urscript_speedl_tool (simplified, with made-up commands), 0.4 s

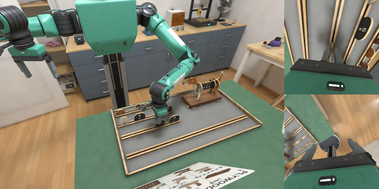R -427 297 503, 0 100 1, -100 0 7, 110. L 66 610 508, 1 100 -1, -33 1 95, 17. Base. Camera 687, -2 64 77, 100 3 0

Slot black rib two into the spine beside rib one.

right: speedl(in_tool([0.000, 0.000, 0.000, 0.00, 0.00, 0.00]), a=5)
right: rq_move(0)
left: speedl(in_tool([0.000, -0.001, 0.046, 0.00, 0.00, 0.00]), a=5)
left: rq_move(216)
set_base([0.000, 0.000, 0.000])
